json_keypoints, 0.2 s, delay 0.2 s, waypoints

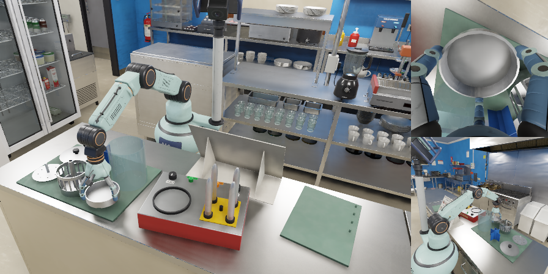R 647 11 74, 0 0 -100, -12 -99 0, 124, tips 0 -70 148, 60 34 147, -62 35 147. Base. Camera 1300 720 852, -80 -33 -50, -40 91 3
{"arm": {"points": [646.7, 11.1, 194.4, 655.9, 82.6, 74.4, 638.3, -60.7, 74.4], "thumb": [0.0, -70.0, 147.5], "index": [60.2, 33.9, 147.1], "middle": [-62.3, 35.1, 147.3]}, "base": [0.0, 0.0, 0.000]}

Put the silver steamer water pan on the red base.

{"arm": {"points": [642.0, 96.4, 234.4, 649.3, 161.2, 114.4, 635.4, 31.4, 114.5], "thumb": [0.0, -52.7, 148.8], "index": [36.2, 20.8, 148.1], "middle": [-37.9, 22.0, 149.1]}, "base": [0.0, -0.3, 0.000]}
